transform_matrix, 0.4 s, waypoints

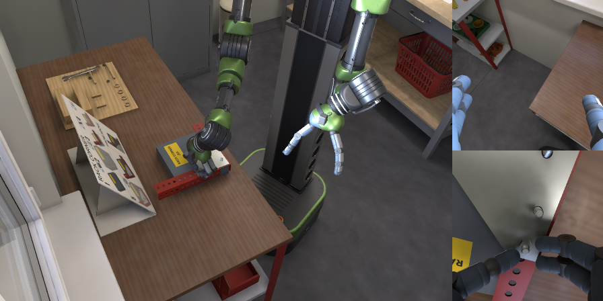R 557 -27 63, 0 2 -100, -2 100 2, 15, tips 0 -17 129, 12 16 131, -12 15 130. L 511 339 368, 62 16 -77, 12 -99 -11, 126, tips 0 75 145, 12 -74 147, -12 -74 147. Base. Camera 1267 600 1229, -54 -39 -74, -63 78 4
right matrix: -1.000 -0.019 -0.004 0.557 -0.019 1.000 0.020 -0.027 0.004 0.020 -1.000 0.063; gripper: 0.015; thumb: 0.000 -0.017 0.129; index: 0.012 0.016 0.131; middle: -0.012 0.015 0.130
left matrix: 0.773 0.123 0.622 0.511 0.028 -0.987 0.160 0.339 0.634 -0.106 -0.766 0.368; gripper: 0.126; thumb: 0.000 0.075 0.145; index: 0.012 -0.074 0.147; middle: -0.012 -0.074 0.147
base: 0.000 0.000 0.000

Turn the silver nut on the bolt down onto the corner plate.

right matrix: -0.807 -0.591 0.001 0.555 -0.591 0.807 0.004 -0.026 -0.003 0.003 -1.000 0.064; gripper: 0.003; thumb: 0.000 -0.010 0.130; index: 0.012 0.009 0.131; middle: -0.012 0.008 0.131
left matrix: 0.773 0.123 0.623 0.511 0.028 -0.987 0.160 0.338 0.634 -0.106 -0.766 0.368
